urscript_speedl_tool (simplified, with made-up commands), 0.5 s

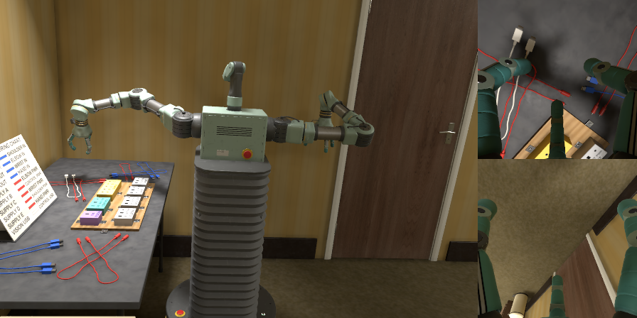R 454 445 1904, 0 100 0, -8 0 100, 142, tips 0 -82 147, 71 41 147, -71 41 147. L -772 546 1931, -13 92 37, 20 -34 92, 70, tips 0 43 145, 37 -22 146, -37 -22 146. Base. Camera 719, 2 27 96, 100 -7 0

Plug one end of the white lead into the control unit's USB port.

right: speedl(in_tool([0.001, 0.000, 0.000, 0.00, 0.00, 0.00]), a=5)
right: rq_move(0)
right: set_thumb([0.000, 0.000, 0.000])
right: set_index([0.000, 0.000, 0.000])
right: set_middle([0.000, 0.000, 0.000])
left: speedl(in_tool([0.010, -0.072, 0.164, -0.27, 0.06, -0.86]), a=5)
left: rq_move(129)
left: set_thumb([0.000, 0.000, 0.000])
left: set_index([0.000, 0.000, 0.000])
left: set_middle([0.000, 0.000, 0.000])
set_base([0.000, 0.000, 0.000])
